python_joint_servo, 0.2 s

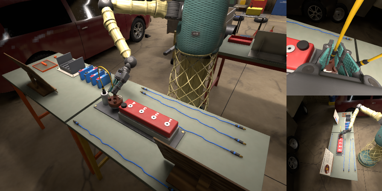R joints 110 59 36 118 10 56 115, 781 -404 176, 82 -20 -54, -23 -97 0, 14. Torso joints 823. Camera 1478 140 815, -71 -33 -63, -40 92 -4
arm.servo_j([1.924, 1.025, 0.631, 2.051, 0.175, 0.986, 2.015])
arm.gripper.move(0.014)
torso.move(0.823)

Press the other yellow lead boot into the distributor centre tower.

arm.servo_j([1.915, 1.025, 0.631, 2.050, 0.165, 0.986, 2.021])
arm.gripper.move(0.000)
